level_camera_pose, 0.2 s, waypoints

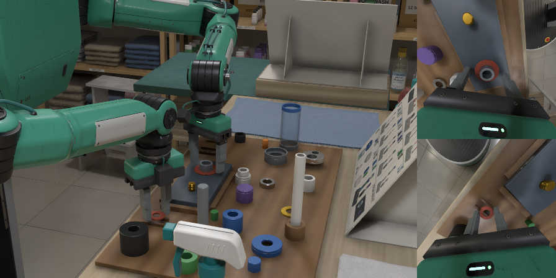R -101 579 1003, 1 100 1, 81 -1 58, 33. L 1 564 1205, 1 100 0, -71 0 70, 74. Base. Camera 619, 0 39 92, 100 -1 0
R475645501501600501581499558033 L500641551501600500429500570074 B500500500

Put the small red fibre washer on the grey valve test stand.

R477638504501600501589499546000 L507635556
